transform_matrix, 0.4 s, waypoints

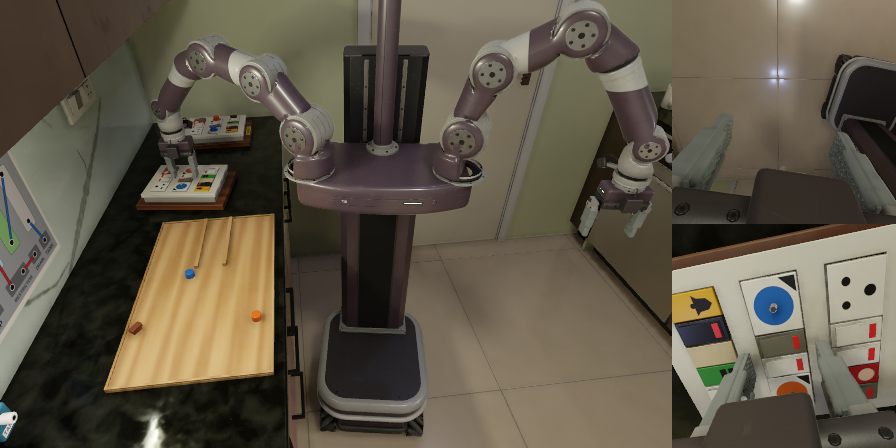R -151 -627 73, 0 1 -100, 5 -100 -1, 59. L 179 525 138, 0 0 -100, 0 -100 0, 94. Base. Camera 1007 -50 770, -79 -6 -61, -6 100 -2
right matrix: 0.999 0.047 -0.002 -0.151 0.047 -0.999 0.015 -0.627 -0.001 -0.015 -1.000 0.073; gripper: 0.059
left matrix: 1.000 0.000 0.000 0.179 0.000 -1.000 -0.001 0.525 0.000 0.001 -1.000 0.138; gripper: 0.094
base: 0.000 0.000 0.000

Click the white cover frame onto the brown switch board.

right matrix: 0.999 0.047 -0.003 -0.151 0.047 -0.999 0.013 -0.625 -0.002 -0.013 -1.000 0.062
left matrix: 1.000 0.000 0.000 0.179 0.000 -1.000 -0.001 0.526 0.000 0.001 -1.000 0.138
